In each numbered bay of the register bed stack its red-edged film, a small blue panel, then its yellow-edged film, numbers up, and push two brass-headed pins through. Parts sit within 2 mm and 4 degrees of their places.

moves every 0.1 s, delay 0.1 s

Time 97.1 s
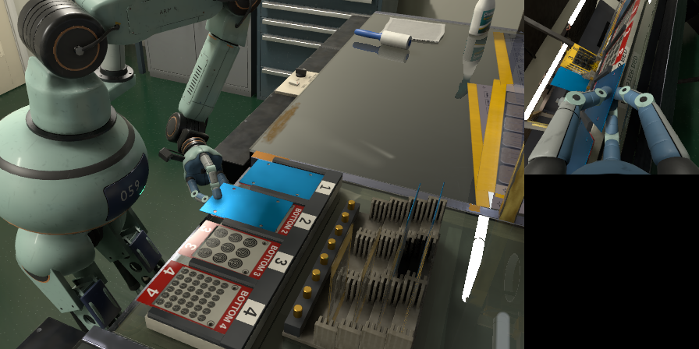C535 R480658450536512408495599511000t500492646i505504646m494504645e487571521

R500500500502501501500t500497500i502501500m497501500
R500500500501500500500t500495500i504502500m496502500
R498500501t500488500i510505500m491504500
R491501504500502500500t500488500i511505500m490505500
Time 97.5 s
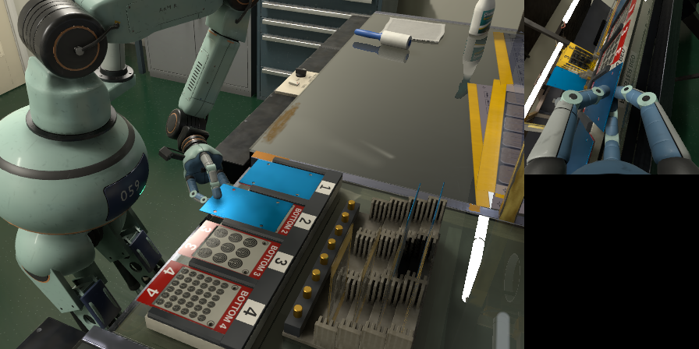C535 R479658450536514408495599513009t500486646i509507646m490507646e487569521

R483501508499505500500t500493500
R479500510498507499500m496502501
R479498510497508499500
R486493504496505499500t500501501
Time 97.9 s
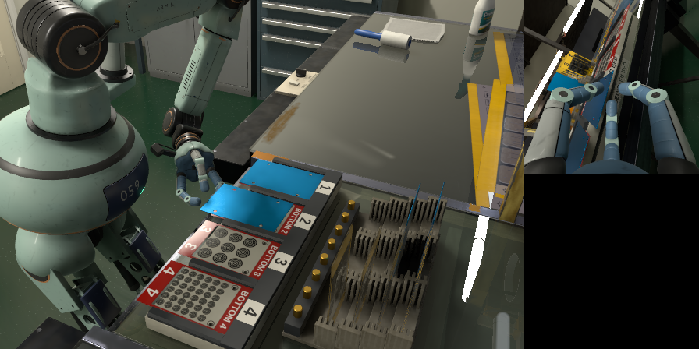C535 R471658454527511404497599511026t500479646i517511646m482511646e481570528

R495490498497501499500
R504492494499498500500
R511496491500495500500
R515498490500494500500
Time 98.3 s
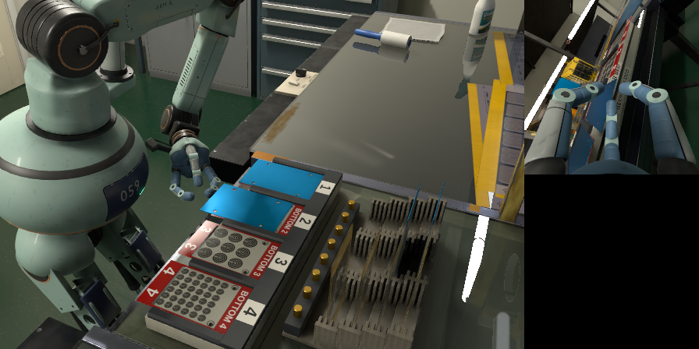C535 R472655452530509405497600508025t500479647i518511646m482510647e482569527

R516499492500494500500
R513500494500496500500
R508500497500498500500
R503500499
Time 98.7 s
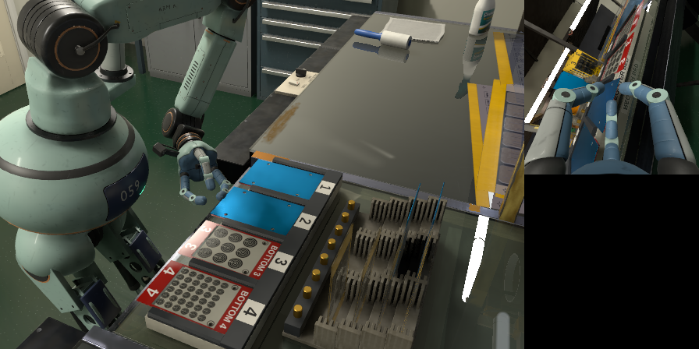C535 R477655449535509407497600508024t500479647i518511646m484510646e486570522

hold
hold
R495495502501501498500m498500500
R491489504502502495500
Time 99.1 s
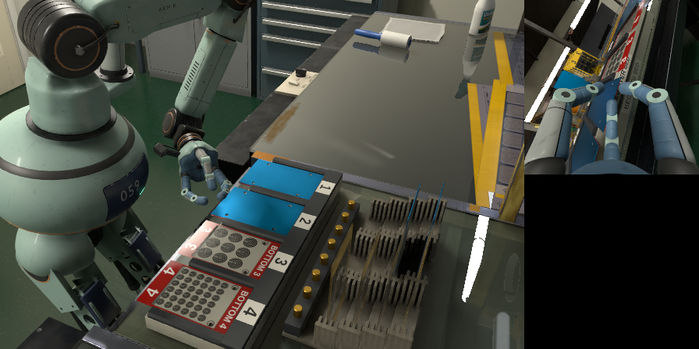C535 R476654449535509407498600509025t500479647i518511646m483510646e485569523

R495479503505506490500
R504471498508511485500
R520467491510516481500
R534465484510519478500
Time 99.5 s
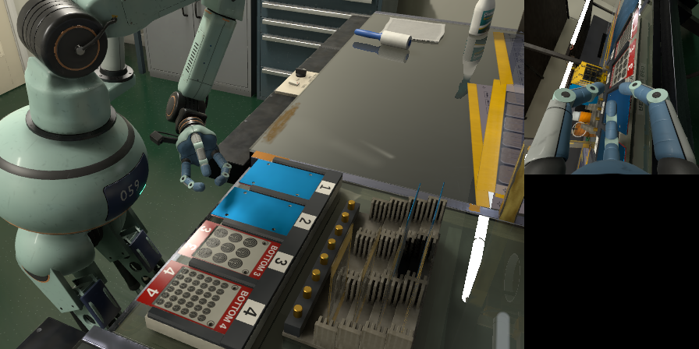C535 R480641447520514403525595519026t500479647i518511646m482510646e487551515

R543467478509520477500
R547471474508520477500
R550473472508519477500
R551473471508517478500
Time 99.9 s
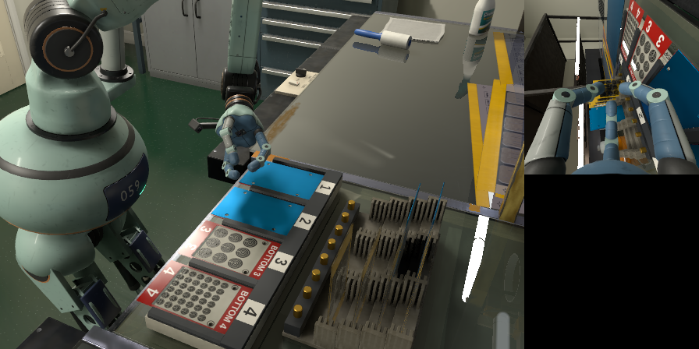C535 R497629437499523403558580518026t500479647i518511646m482510646e490530487

R551475470508516479500
R552475468508516478500
R552476467509515477500
R553476467509515477500
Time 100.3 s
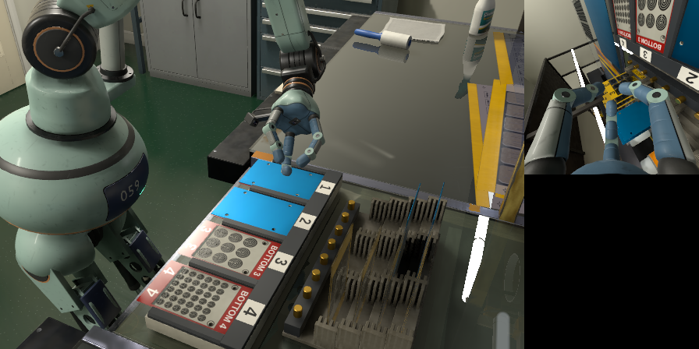C535 R519618423484538409584554508026t500479647i518511646m482510646e486520469

R552478467509514477500
R551479466509514477500
R548482467509513477500
R546486469509512478500
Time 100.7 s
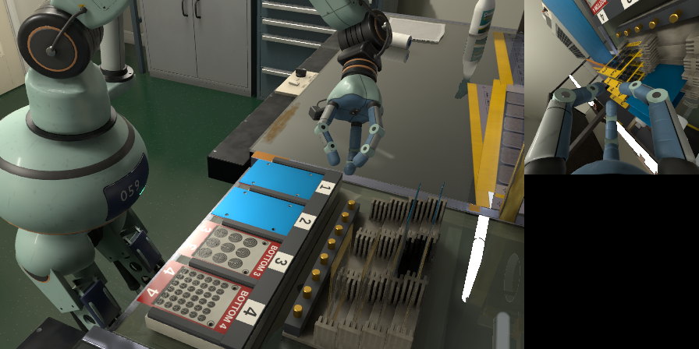C535 R540609408481556420597522493026t500479647i518511646m482510646e486519458

R540491474509511480500
R534496478508511482500
R526501483507510485500
R519505487506509487500
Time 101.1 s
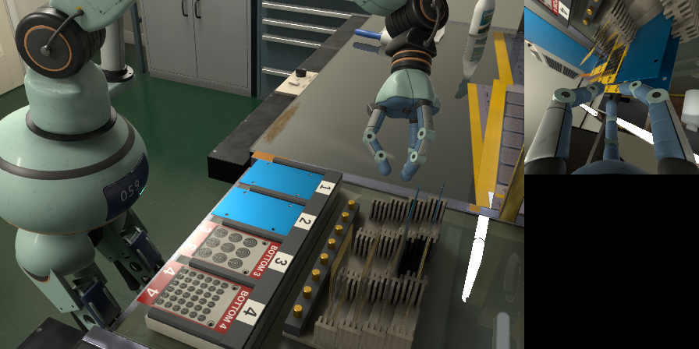C535 R555607398485570430597497476026t500479647i518511646m482510646e488523451

R512506493505507491500
R507506496504505494500
R504504498502502496500
hold
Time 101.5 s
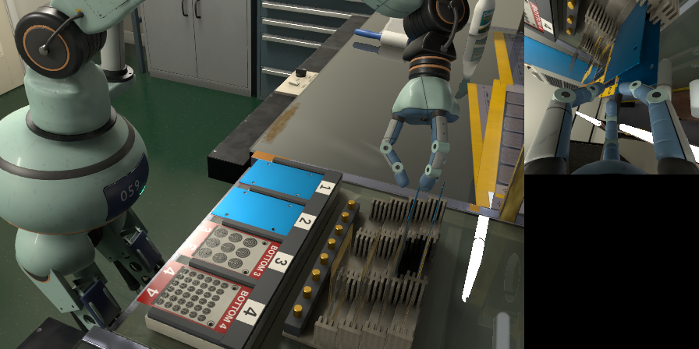C535 R559609396487575436594489468026t500479647i518511646m482510646e490525448

R500501501500500500500
hold
R500502501t500506499i496497500m504498500
R499512501
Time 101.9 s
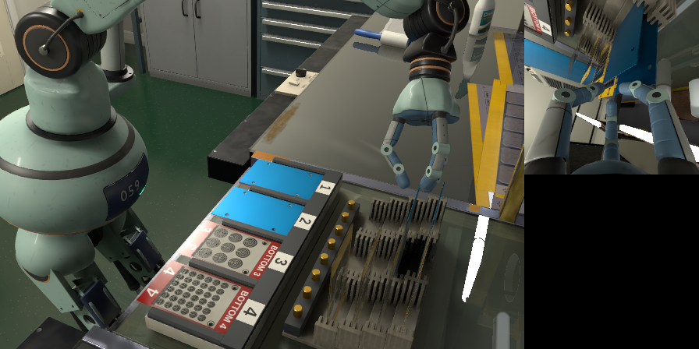C535 R559610396487575436594489468024t500480647i517510646m482510646e490525448

R499522501t500506500
R500523501500499500500t500504500i496497500m504498500
R500517500t500504500i496498500m504498500
R499512500t500505500i496498500m504498500
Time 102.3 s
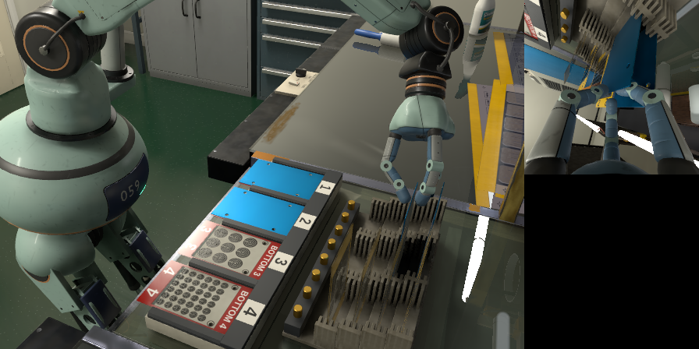C535 R559618396487575436594489469012t500487646i513507647m487508647e492529448

R500507500t500504500i496498500m504498500
Rt500504500i496497500m504497500
Rt500499500i496497500m504497500
Rt500499500i495497500m505497500
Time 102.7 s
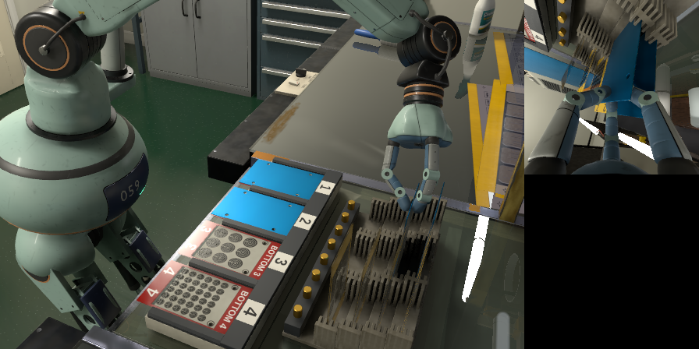C535 R559620396487575436594489469005t500490647i509506647m491506647e492530448

Ri495496499m505497499
Rt500502499i498498499m502499499
R500498500t500513493i486491490m514492490
R500490500501502502500t500523486i474485477m526485478
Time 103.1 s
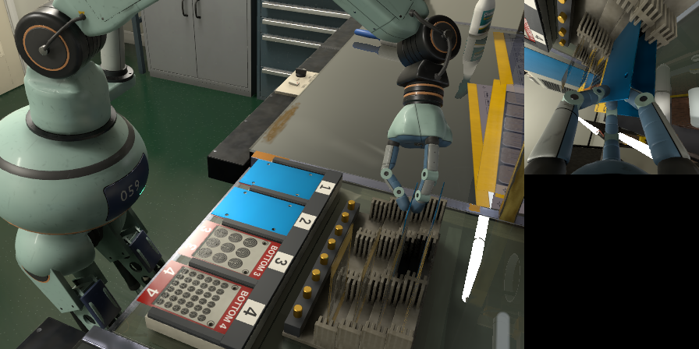C535 R559620396487575436594489469001t500490647i506504647m493504647e492529448

R500480500501503503500t500529480i467481467m532481468
R500471500502504504500t500527481
R499466500504506505500i469481469m531482470
R492473501511510501500
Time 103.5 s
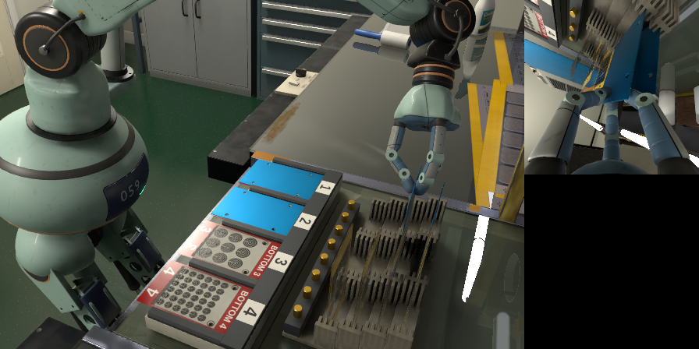C535 R558607397478578442592497460000t500492645i505504646m495504645e492529448

R483484503519515495500
R471494504525519493500
R462501504530522494500
R458509504531523495500
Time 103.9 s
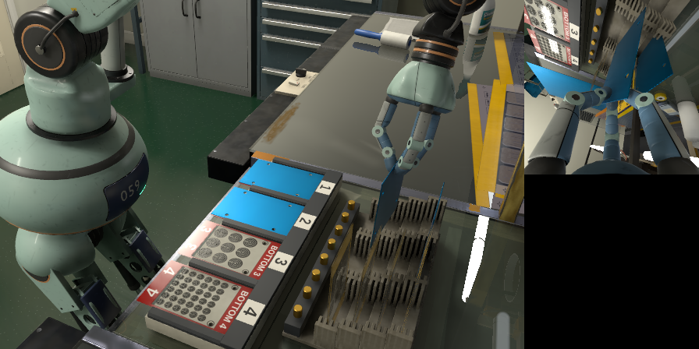C535 R546605400475594477579506439000t500492645i505504646m495504645e484521440

R455514505531524496500
R453518505530525497500
R451520505529525498500
R450523506529525498500
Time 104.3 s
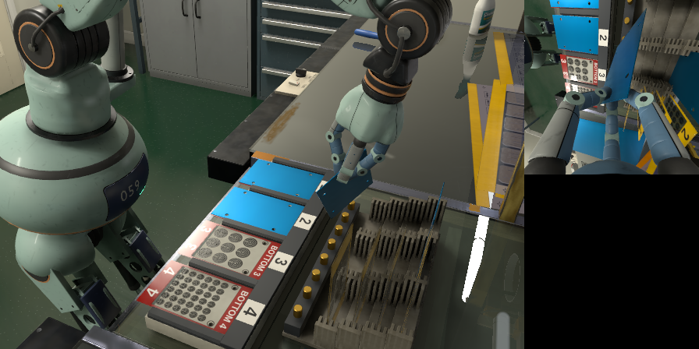C535 R526613404481594528555533423000t500492645i505504646m495504645e473515428

R450524507528525498500
R449525507527526498500
R449525508526526498500
R450526509525527498500
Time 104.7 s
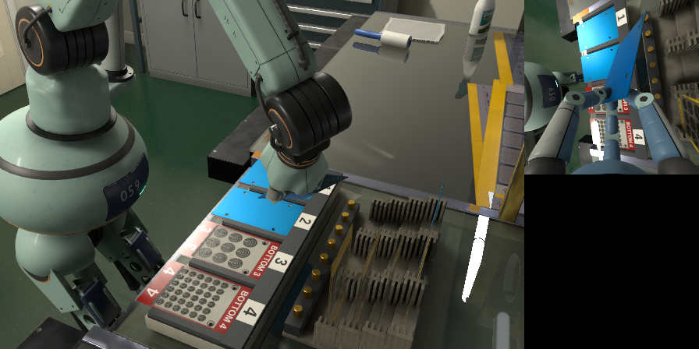C535 R506623409503575566527563427000t500492645i505504646m495504645e464515415

R450526510524528497500
R451525511523528497500
R452524512522529497500
R453525514522530497500
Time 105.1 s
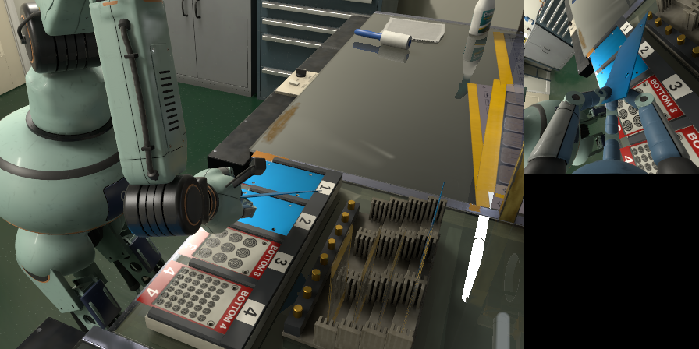C535 R486633414540547579503585447000t500492645i505504646m495504645e452523397

R455524515521530497500
R459524515520531497500
R465522514518531497500
R473519513516528498500
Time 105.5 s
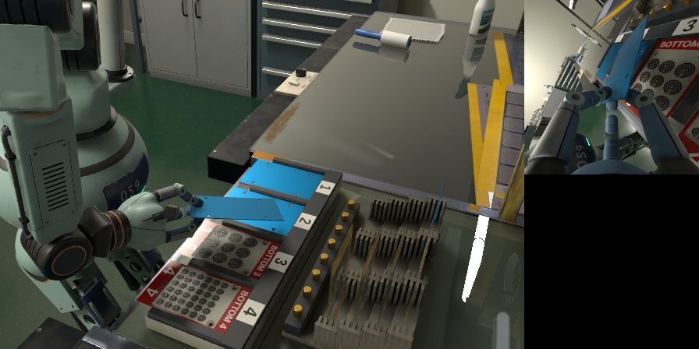C535 R468643420580520557490598481000t500492645i505504646m495504645e432543378

R479517511514525498500
R486514508511522498500
R492511505509518499500
R496508503507513499500
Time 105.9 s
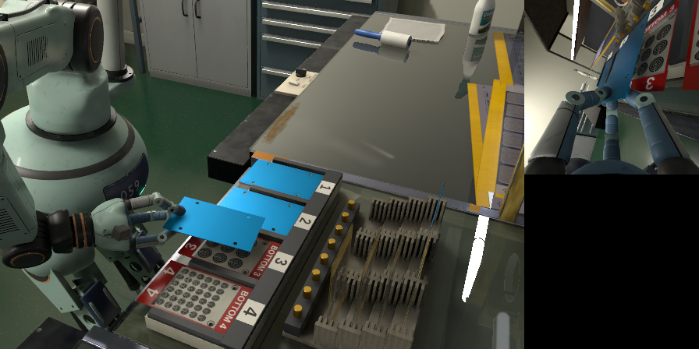C535 R463648422593510534489599499000t500492645i505504646m495504645e414561370

R498506502504509499500
R500503501502505500500
R500501500
hold
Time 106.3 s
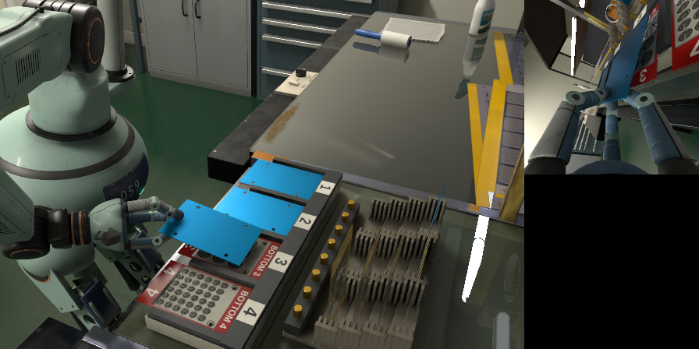C535 R463650423596509526490599504000t500492645i505504646m495504645e410567369

hold
R502507499498500500500
R504514497496500499500
R504515497496501499500
R504512498497501499500
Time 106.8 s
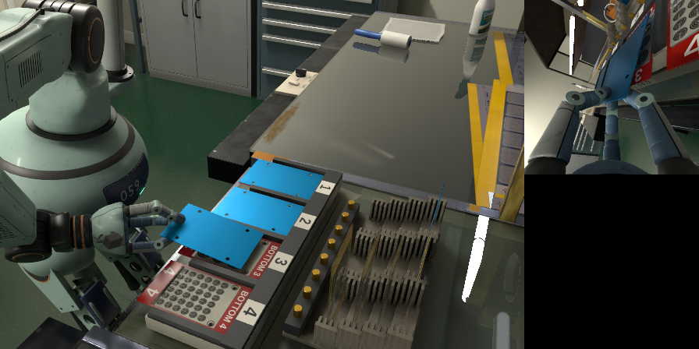C535 R464654422596509526491600501000t500492645i505504646m495504645e412571369

R504510499498500499500
R503509499498500500500
R502506499
hold
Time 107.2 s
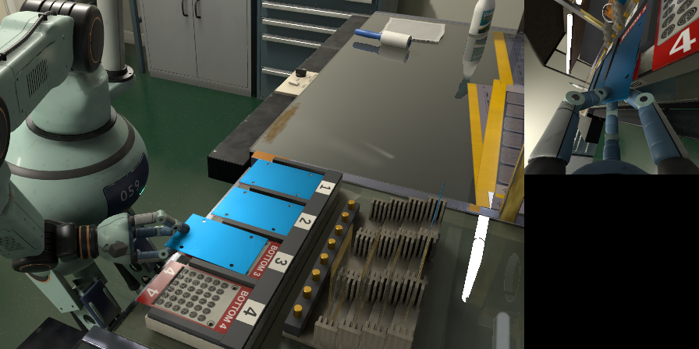C535 R465658421596509525491600498000t500492645i505504646m495504645e414575368

hold
R500500500499500502500t500520487i475485478m524485479
R500500500499500504500t500507496i491494494m509494494
R500500500499500504500t500499500i501500500m499500500
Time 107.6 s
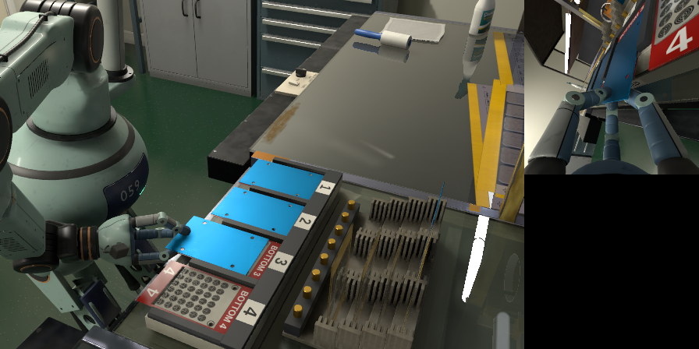C535 R465658421596512525489599497000t500492645i505504646m495504645e414573369

R500500500499500503500t500497500i502501500m497501500
Rt500496500i504502500m496502500
R498500501t500488500i510505500m491505500
R491500504t500487500i511506500m490505500
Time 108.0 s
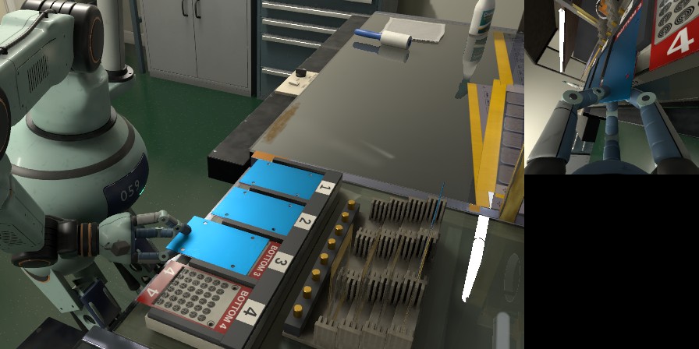C535 R465658421596515525486599496006t500488646i508506646m491506646e414572369

R484500507501500499500t500493501i509504501m492504501
R479500509501500498500
R481499509501500496500
R489494508t500501500
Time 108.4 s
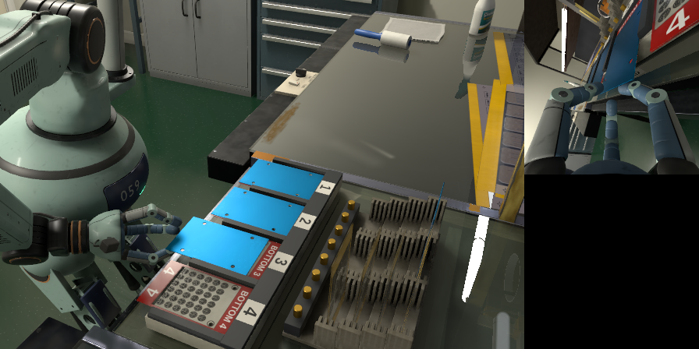C535 R458658424596512524488599497025t500479647i518510647m483510646e401575369

R499489505501499498500
R508491502
R514495499500500499500
R517498495
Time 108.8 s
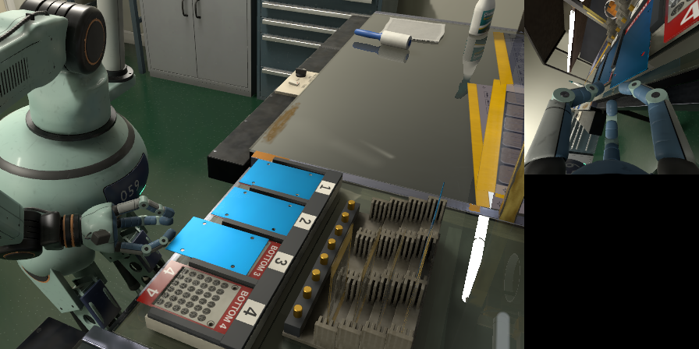C535 R459654426596509525491600498025t500479647i518510647m483510646e404573369

R517499493
R513500494
R508500496
hold
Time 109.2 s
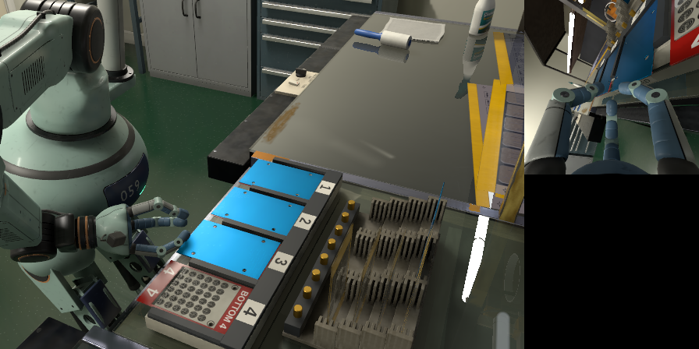C535 R465654424596509525492600498025t500479647i518510647m483510646e414572369

hold
hold
R495496502498498501500
R491491504496494501500
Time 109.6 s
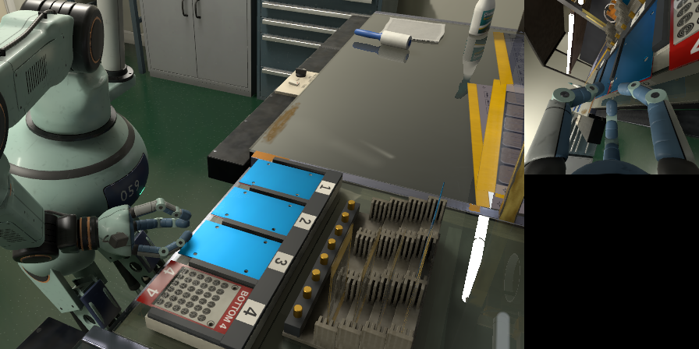C535 R465653424596509526491600497025t500479647i518510647m483510646e413571369

R494483501491488502500
R502476496486482503500
R515473490482475503500
R527472485480471502500
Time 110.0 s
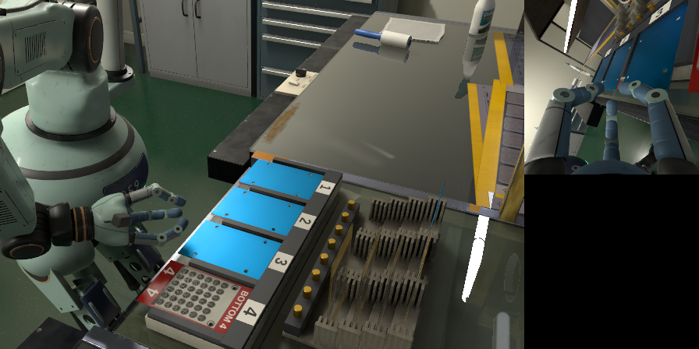C535 R465644423586520547491596475025t500479647i518510647m483510646e422548374

R538472482479470502500
R543474482479472502500
R548476481478473501500
R551476481478474501500
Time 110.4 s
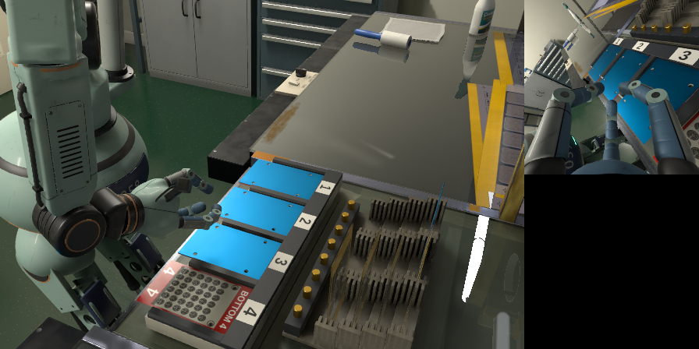C535 R482634416558542569506583444025t500479647i518510647m483510646e446523394

R553476482478475501500
R553476484477476501500
R553477485477478501500
R554477485477479500500
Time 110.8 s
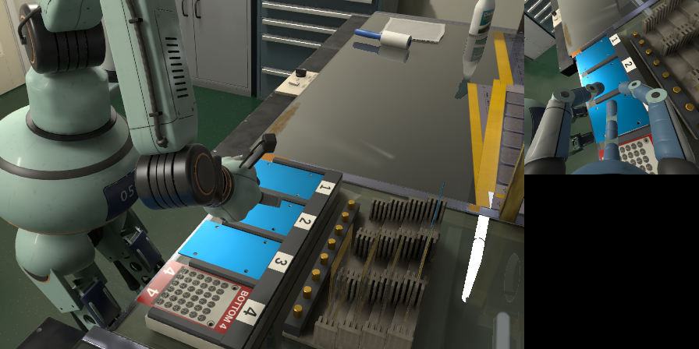C535 R504624409531568567529560425025t500479647i518510647m483510646e458513412

R554478486476479500500
R554478488475479500500
R553479489474480500500
R553480489474480500500
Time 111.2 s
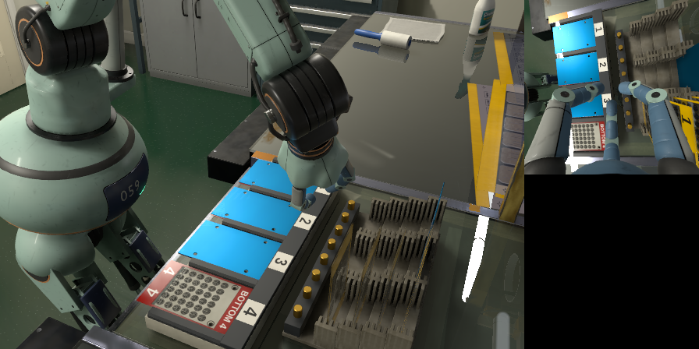C535 R528615402511590543554531422025t500479647i518510647m483510646e466512423

R552482490474481500500
R551483490473481501500
R548485491472482501500
R545488493472482501500
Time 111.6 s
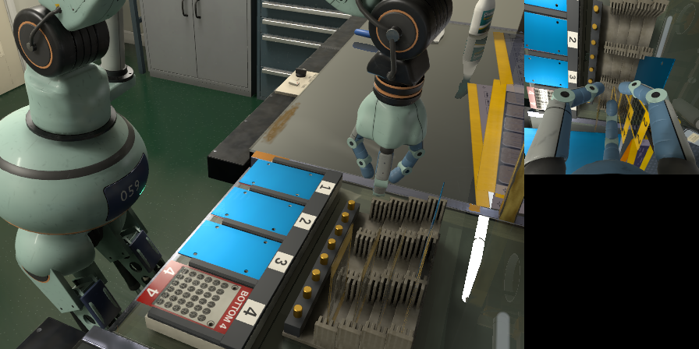C535 R552607395502600501577499437025t500479647i518510647m483510646e476516431

R537493495475484502500
R529497495477485504500
R521501496480487504500
R515504497484490504500
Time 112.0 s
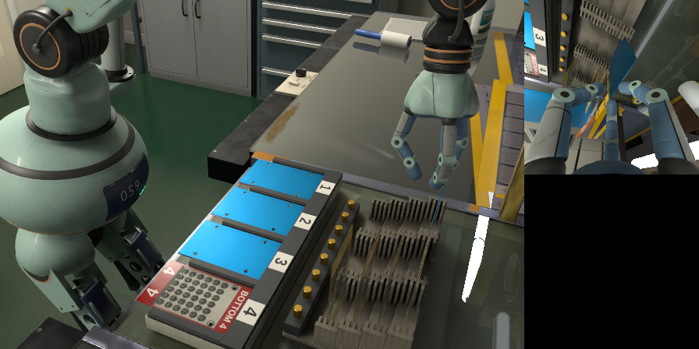C535 R563605393500596472588487455025t500479647i518510647m483510646e484522438

R509506498488493504500
R505505499491495504500
R501503500495497502500
R500502500
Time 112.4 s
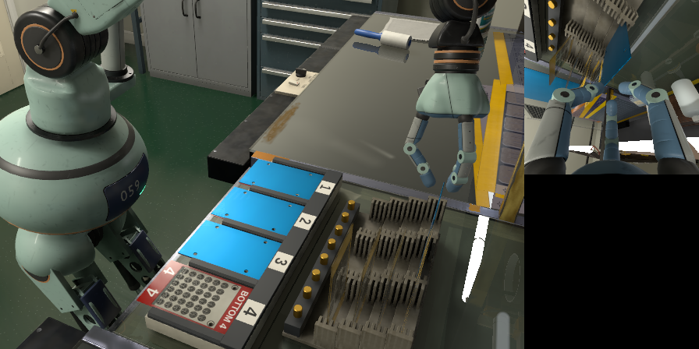C535 R566606392498591459593486465025t500479647i518510647m483510646e488525441

hold
hold
R499512500501501500500t500505500i495497500m504497500
R499523501
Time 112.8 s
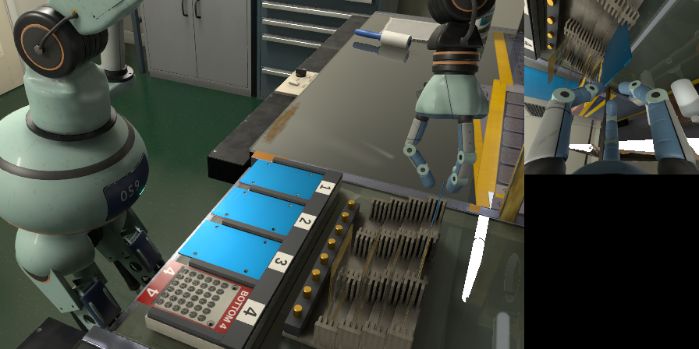C535 R566608392498591459592486464024t500480647i518510647m483510647e488526440

R499524501501500500500t500505500i495497499
R500517500t500505500i494497499m504497500
R499511500t500505500i495497500m504498500
R500506500t500505500m504498500
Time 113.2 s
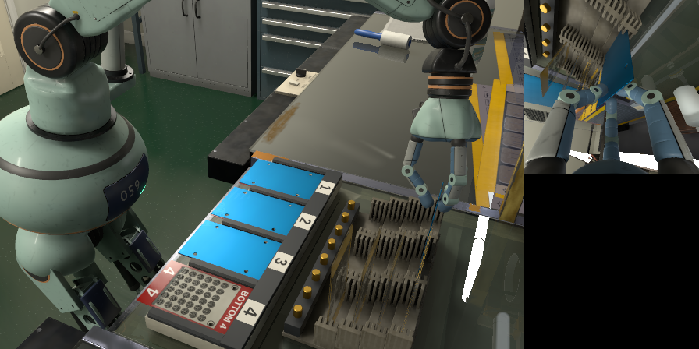C535 R566616392498592460592486464011t500487647i511506647m488507647e489528440

R500503500t500505500i496498500m505498500
Rt500505500i495497500m505497500
Rt500500499i495497500m505497500
Rt500499499i495496499m505496499
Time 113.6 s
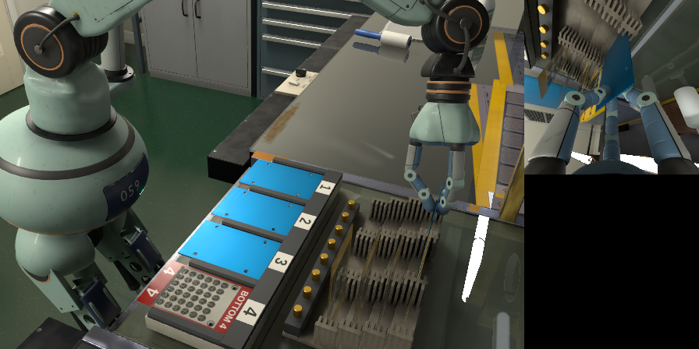C535 R566617392498592460592486464003t500490647i507505648m492505648e490528440

Rt500507496i492494494m508495494
R500498500t500519490i479487483m521488484
R500489500501501502500t500529482i469482470m530483471
R500479500502502504500t500529481i467481468m532481469
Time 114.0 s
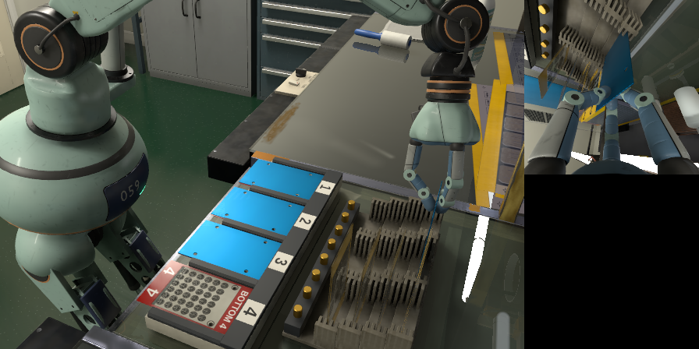C535 R566615392497592461592487463000t500492646i505504646m495504646e490528440

R500470500503503505500i468481468
R498466500505505505500
R490473501513509500500
R479484501521515495500t500527481
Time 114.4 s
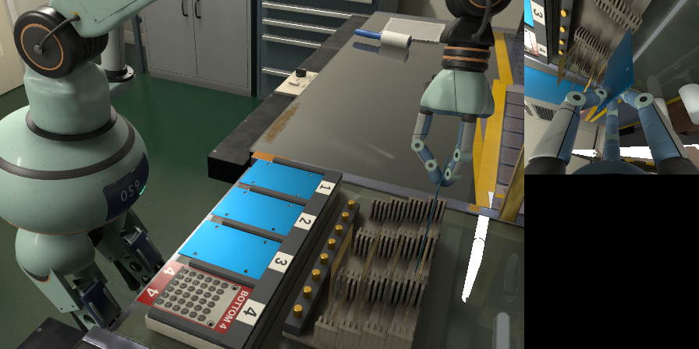C535 R564603393490595472589496455000t500493646i505504646m495504646e489528437

R466494499527519494500
R456501499532523495500
R450509498532524496500
R446515496531524497500
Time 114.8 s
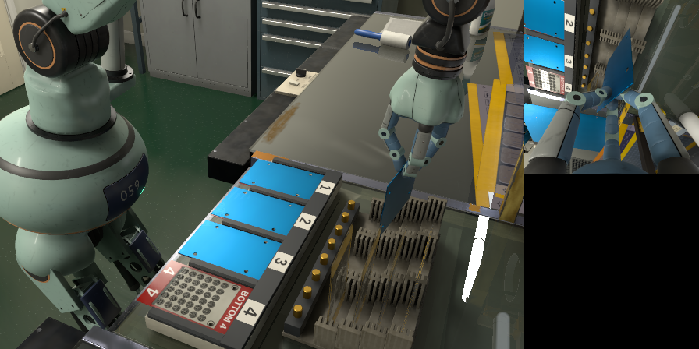C535 R547603394496599517571514431000t500493646i505504646m495504646e477519427

R444520495529524498500
R442523494529525499500
R442525495527524499500
R440527496526525498500
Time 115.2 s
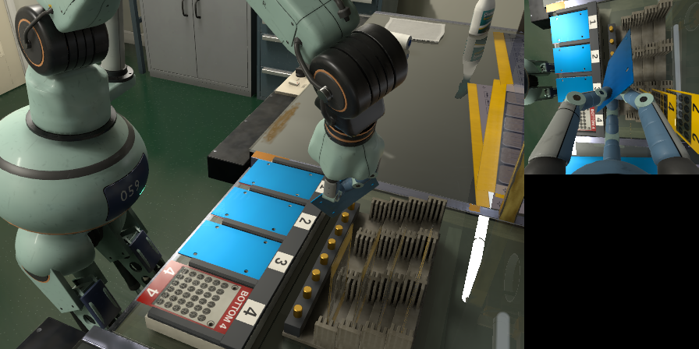C535 R520614394516580557541547422000t500493645i505504646m495504646e465516415

R441527497525525498500
R441526497524525498500
R441527498523526498500
R442527500522527498500
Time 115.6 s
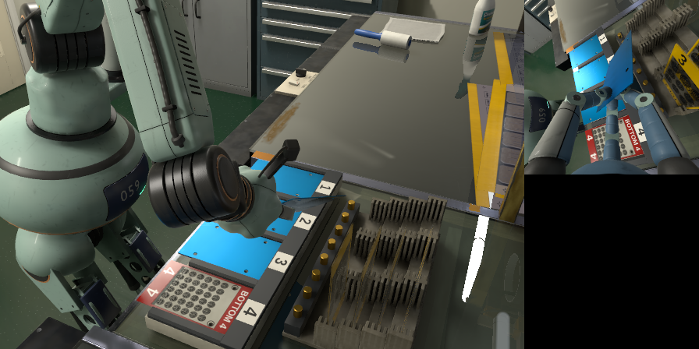C535 R498623393541559570518570431000t500493646i505504646m495504646e452520401

R442528502521528497500
R443527502520528497500
R445526504520529497500
R447526505519530497500
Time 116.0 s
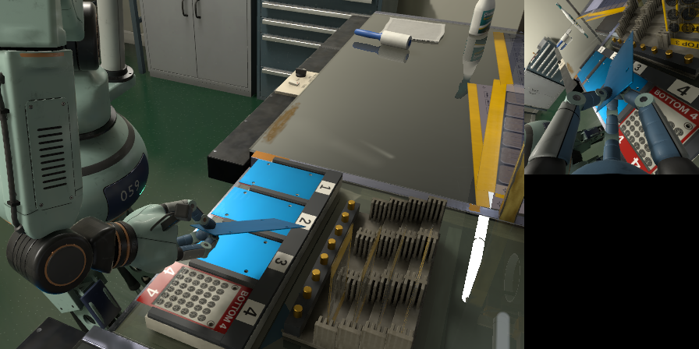C535 R474634394573534559496588454000t500493646i505504646m495504646e433531384

R452525506518531496500
R457524506517531496500
R464521506516529496500
R473517505514526497500
